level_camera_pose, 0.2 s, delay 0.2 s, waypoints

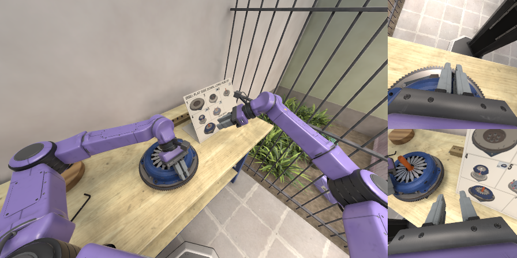R 126 398 468, -74 64 19, 24 0 97, 32. L -39 478 251, 37 82 -43, -72 -3 -69, 11. Base. Camera 1427, 0 68 73, 100 0 0
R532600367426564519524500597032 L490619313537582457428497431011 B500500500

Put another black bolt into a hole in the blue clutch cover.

R532600367427565519525500597031 L491619313527582449429481432000 B499500500
